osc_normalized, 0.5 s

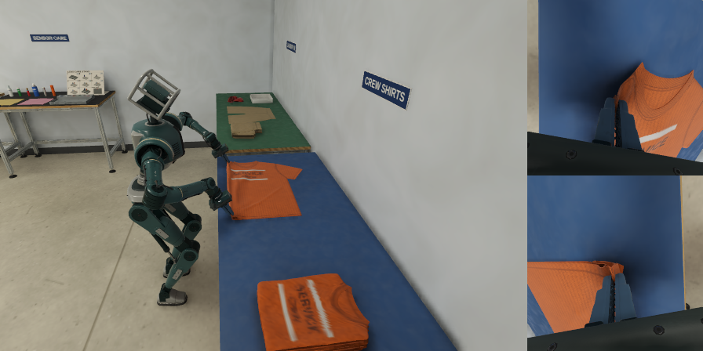R 407 -320 836, 51 0 -86, -86 -1 -51, 3. L 408 304 836, 50 1 -86, 86 0 50, 4. Base. Camera 397 -1622 1756, 12 87 -47, 99 -13 1

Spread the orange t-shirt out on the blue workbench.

[-0.168, 0.003, -0.054, 0.007, -0.178, 0.002, 0.99, -0.170, -0.002, -0.052, 0.001, -0.179, -0.011, 0.98, 0.000, 0.000, 0.000]
